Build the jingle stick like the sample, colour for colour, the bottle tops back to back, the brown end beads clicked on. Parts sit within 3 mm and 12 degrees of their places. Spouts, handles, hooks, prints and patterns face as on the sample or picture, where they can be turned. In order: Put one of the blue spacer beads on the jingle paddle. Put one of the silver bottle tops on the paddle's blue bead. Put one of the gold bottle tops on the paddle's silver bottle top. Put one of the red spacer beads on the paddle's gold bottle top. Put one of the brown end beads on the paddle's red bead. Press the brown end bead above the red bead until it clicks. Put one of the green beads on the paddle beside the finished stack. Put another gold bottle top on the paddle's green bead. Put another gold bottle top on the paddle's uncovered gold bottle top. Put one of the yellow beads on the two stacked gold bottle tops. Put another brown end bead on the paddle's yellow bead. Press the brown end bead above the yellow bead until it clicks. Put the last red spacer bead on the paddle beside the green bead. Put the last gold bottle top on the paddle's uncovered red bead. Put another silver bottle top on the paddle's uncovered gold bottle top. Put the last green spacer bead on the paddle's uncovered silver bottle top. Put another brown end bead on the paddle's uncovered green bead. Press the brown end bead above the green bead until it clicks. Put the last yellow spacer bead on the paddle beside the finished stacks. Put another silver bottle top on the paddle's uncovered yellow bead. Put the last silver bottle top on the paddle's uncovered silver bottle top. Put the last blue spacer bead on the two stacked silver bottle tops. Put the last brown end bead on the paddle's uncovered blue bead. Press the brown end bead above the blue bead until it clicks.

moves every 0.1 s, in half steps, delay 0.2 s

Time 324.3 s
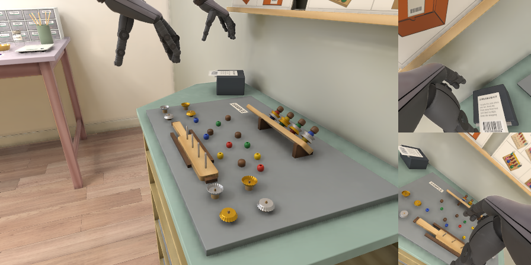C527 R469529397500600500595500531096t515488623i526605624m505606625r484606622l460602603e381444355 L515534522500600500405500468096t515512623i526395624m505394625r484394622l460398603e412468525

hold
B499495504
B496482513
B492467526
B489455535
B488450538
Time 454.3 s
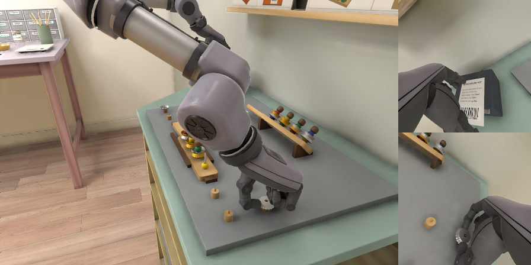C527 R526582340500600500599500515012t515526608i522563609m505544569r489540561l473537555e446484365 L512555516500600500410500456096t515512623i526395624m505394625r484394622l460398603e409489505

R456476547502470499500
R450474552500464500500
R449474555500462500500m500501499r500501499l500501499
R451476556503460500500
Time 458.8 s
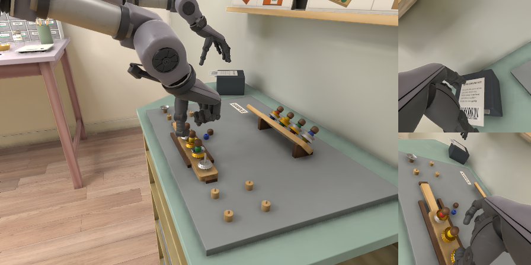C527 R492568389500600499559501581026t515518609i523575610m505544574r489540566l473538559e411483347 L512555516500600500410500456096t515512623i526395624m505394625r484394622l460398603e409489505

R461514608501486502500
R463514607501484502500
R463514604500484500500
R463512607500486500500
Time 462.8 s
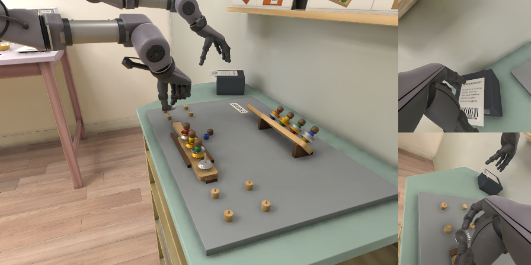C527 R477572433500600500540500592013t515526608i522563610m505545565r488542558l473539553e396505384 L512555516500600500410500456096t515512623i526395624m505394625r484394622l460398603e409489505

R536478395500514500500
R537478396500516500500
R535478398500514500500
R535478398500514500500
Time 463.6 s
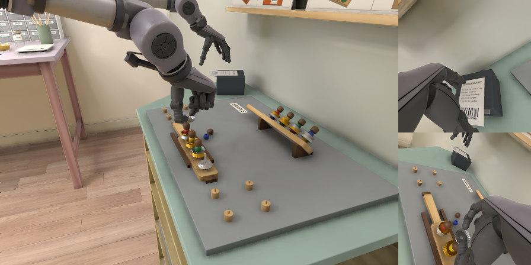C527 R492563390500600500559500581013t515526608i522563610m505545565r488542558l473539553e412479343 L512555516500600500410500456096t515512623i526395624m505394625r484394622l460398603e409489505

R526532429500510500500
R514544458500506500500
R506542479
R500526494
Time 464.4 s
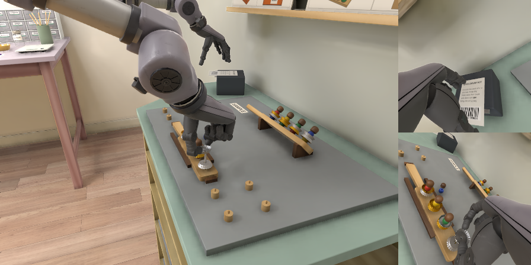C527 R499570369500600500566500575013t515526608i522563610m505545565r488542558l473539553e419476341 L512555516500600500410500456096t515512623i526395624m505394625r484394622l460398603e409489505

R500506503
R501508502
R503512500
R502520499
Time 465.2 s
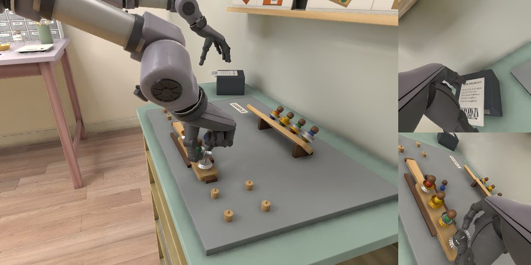C527 R500575369500600500566500575013t515526608i522563610m505545565r488542558l473539553e419480345 L512556516500600500410500456096t515512623i526395624m505394625r484394622l460398603e409489505

hold
hold
R500502500i500496499
Rt500501500i500499500
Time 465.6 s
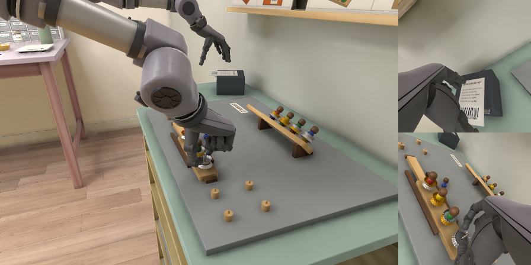C527 R500576369500600500566500575013t515525609i522563609m505545565r488542557l472540552e419481346 L512555516500600500410500456096t515512623i526395624m505394625r484394622l460398603e409489505

R500502500t500499500i500501500
hold
Rt500498500i500502500
R500498500t500497500i500505500m500499503r500499503l500499502
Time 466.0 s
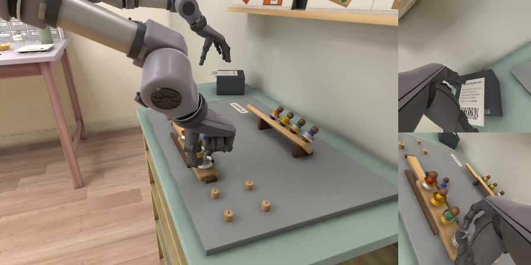C527 R500577369500600500566500575014t515525609i522563610m505545565r488542557l472540552e419481347 L512555516500600500410500456096t515512623i526395624m505394625r484394622l460398603e409489505

R500490500t500498500m500499505r500499505l500499504
R498478501t500500499i500504500m500499507r500498506l500498505
R501464513500492500500t501502499m500500506r500499505l500499505
R502454527500482500500m500500504r500499504l500499504
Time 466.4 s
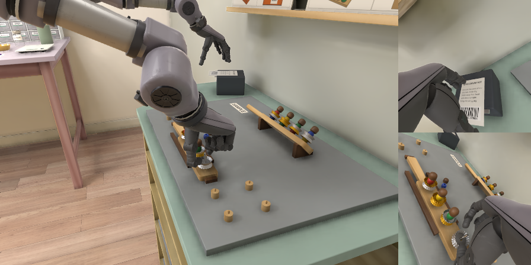C527 R500575369500600500566500575018t515522609i523567610m505544568r488541560l473539554e419481346 L512555516500600500410500456096t515512623i526395624m505394625r484394622l460398603e409489505

R504460544500470500500
R501478552500464500500m500500501r500500502
R502494560501460502500m500500501r500500501
R503500561501460502500
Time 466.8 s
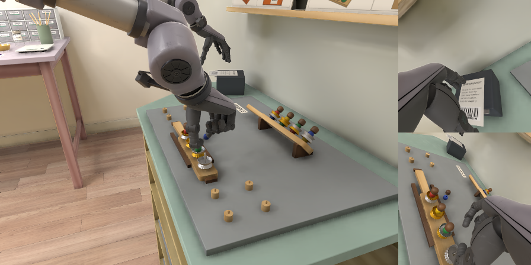C527 R500568375500600500555500584017t516524608i523569610m505544573r489540565l473537559e420477342 L512556516500600500410500456096t515512623i526395624m505394625r484394622l460398603e409489505

R504504560500460500500
R503508558500460500500
R503510558498460501500
R503510558498462501500
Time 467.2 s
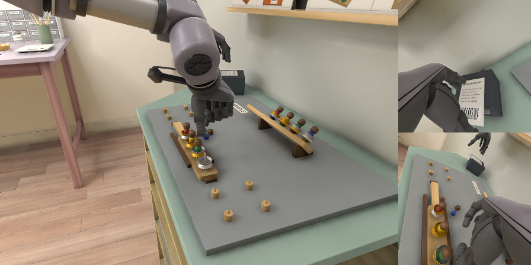C527 R500568388500600500528500596017t516524608i523569610m505544574r489540566l473537559e424483350 L512555516500600500410500456096t515512623i526395624m505394625r484394622l460398603e409489505

R502514560500460500500
R502520557501460502500
R503530556500462500500
R503538553500464500500
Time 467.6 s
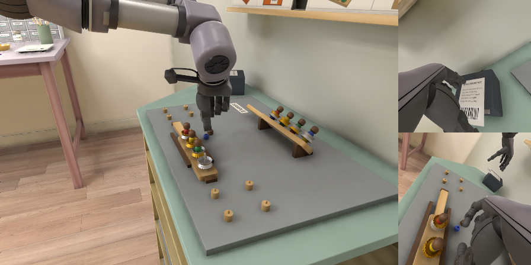C527 R501571400500600500500500600017t516524608i523569610m505544574r489540566l473537559e429492363 L512555516500600500410500456096t515512623i526395624m505394625r484394622l460398603e409489505

R500544540498474501500
R500540521498486501500
R501526507
hold
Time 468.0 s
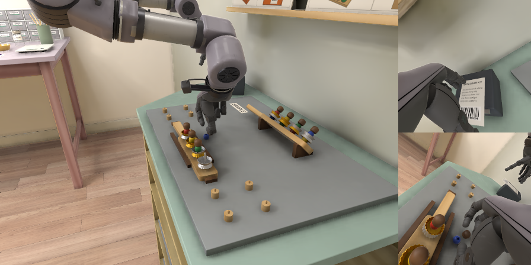C527 R501578409500600500479500598017t516524608i523569610m505544574r489540566l473537559e436497379 L512555517500600500410500456096t515512623i526395624m505394625r484394622l460398603e409489505

hold
hold
hold
R499512498t500501500i500498500
R499522498502498499500t500504500i500495500
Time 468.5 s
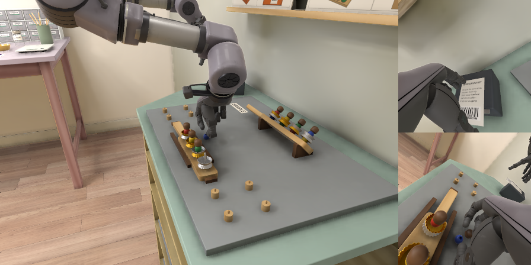C527 R501581409500600500478500598017t516524608i523569610m505544574r489540566l473537559e438497382 L512556516500600500410500456096t515512623i526395624m505394625r484394622l460398603e409489505

R498524501
R501516502500500500500i500495500
Rt500502500i500495500
Ri500495500
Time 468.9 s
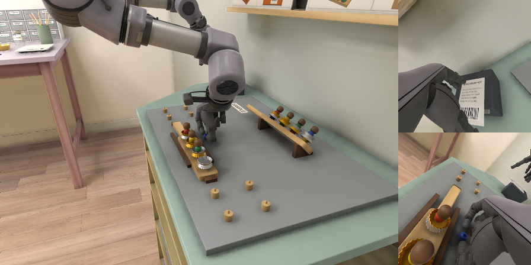C527 R501584409500600500477500597011t516528608i522564610m505544574r489540566l473537559e440497384 L512555516500600500410500456096t515512623i526395624m505394625r484394622l460398603e409489505

Rt500502500i500495500
Rt500503500i500495500
Rt500504500i500495500
Rt500499500i500499500
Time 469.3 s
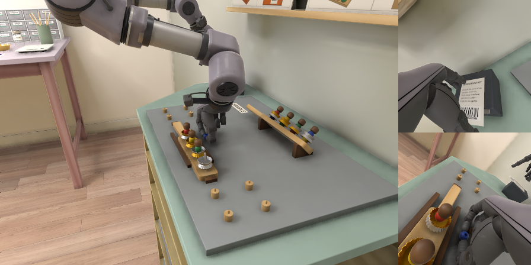C527 R501585409500600500477500597006t516530608i522558610m505544574r489540566l473537559e440497385 L512556516500600500410500456096t515512623i526395624m505394625r484394622l460398603e409489505

Rt500502499i500498498m500500499r500500499
Rt501503498i500496497m500500497r500500497l500500498
R500498500
R500494500t501505499m500500497r500500497l500500497
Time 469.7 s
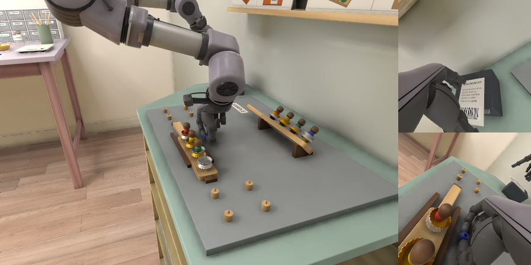C527 R501585409500600500477500597005t515530608i522556610m505544574r489540565l473537559e440497385 L512556516500600500410500456096t515512623i526395624m505394625r484394622l460398603e409489505

R500486500i500496499m500500497r500500497
R499480498m500500497l500500498
R499468487500506500500m500500497r500500497l500500498
R499456474500516500500m500500497r500501497l500500498
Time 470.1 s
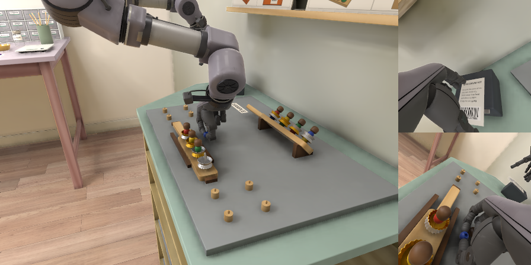C527 R501583409500600500477500597003t515532608i522556610m505544570r489540561l473537556e440497384 L512555516500600500410500456096t515512623i526395624m505394625r484394622l460398603e409489505

R499454456500526500500
R497460447500532500500m500500497l500501498
R497468442500536500500m500501498r500501499
R497474442502538499500
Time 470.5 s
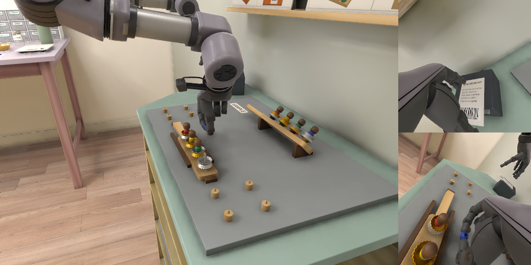C527 R501575403500600499490501599003t515532608i522556610m505544566r488541558l473537554e434496374 L512555516500600500410500456096t515512623i526395624m505394625r484394622l460398603e409489505

R498478440502538499500
R497480439502536499500l500501499
R498482440500536500500
R497484442500536500500
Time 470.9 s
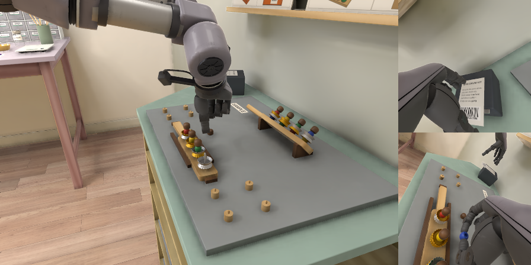C527 R500569391500600499517500599004t515532608i522556610m505545565r488542557l473538553e427489358 L512556516500600500410500456096t515512623i526395624m505394625r484394622l460398603e409489505

R498486440500538500500
R497490439502536499500
R497502442502536499500
R497514444500534500500
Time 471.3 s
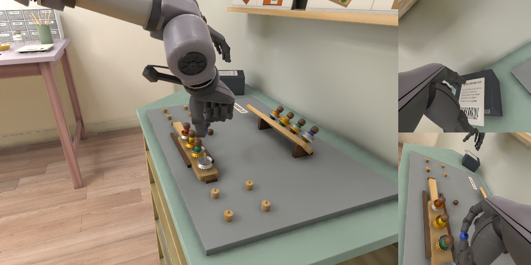C527 R500566379500600500541501591004t515532608i522556610m505545565r488542557l472539552e423479345 L512556516500600500410500456096t515512623i526395624m505394625r484394622l460398603e409489505

R497528463500524500500
R499532480500514500500
R500522494
R502508499
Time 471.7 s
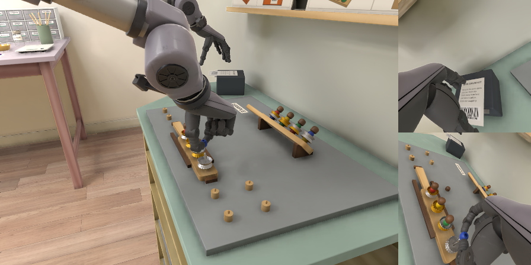C527 R499570369500600500559500581004t515532608i522556610m505545565r488542557l472539552e421475341 L512556516500600500410500456096t515512623i526395624m505394625r484394622l460398603e409489505

hold
hold
R500502500
R503504500
R504506502
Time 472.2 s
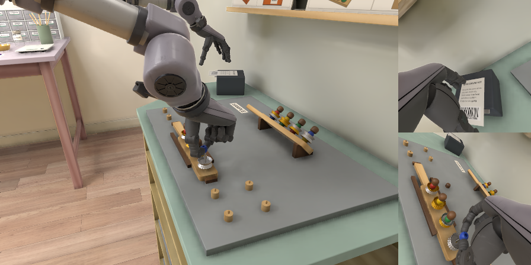C527 R499571369500600500560500580004t515532608i522556610m505545565r488542557l472539552e420477343 L512556516500600500410500456096t515512623i526395624m505394625r484394622l460398603e409489505

R505506503
R504508502
R500510500
R499516498
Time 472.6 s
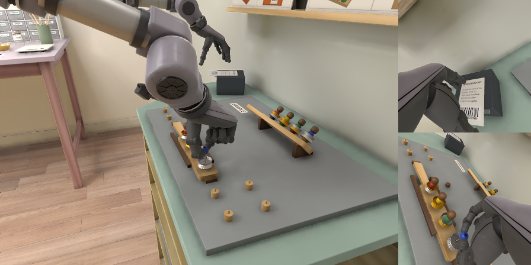C527 R500572369500600500560500580004t515532608i522556610m505545565r488542557l472539552e421478344 L512556516500600500410500456096t515512623i526395624m505394625r484394622l460398603e409489505

R499518498
R500514500
hold
hold
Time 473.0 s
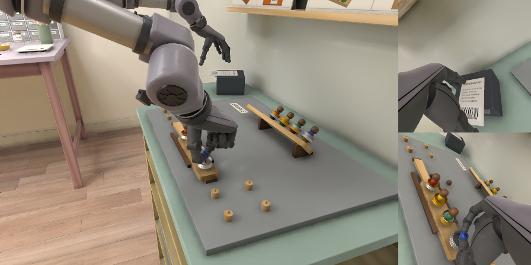C527 R500575369500600500560500580004t515532608i522556610m505545565r488542557l472539552e421481346 L512556516500600500410500456096t515512623i526395624m505394625r484394622l460398603e409489505

hold
Rt501502499i500498499
R500502500t501500500i500499500
Rt500499500i500501500
Rt500499500
